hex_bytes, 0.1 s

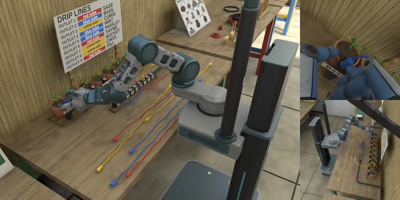R -401 800 1118, -75 45 48, 57 7 82, 27, tips 0 -44 158, -17 0 123, 0 2 149, 23 0 94. Base. Camera 916, -1 58 82, 100 1 0

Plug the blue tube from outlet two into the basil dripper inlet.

7E9807798800800800D52800800800800800800800800800800800800800800800
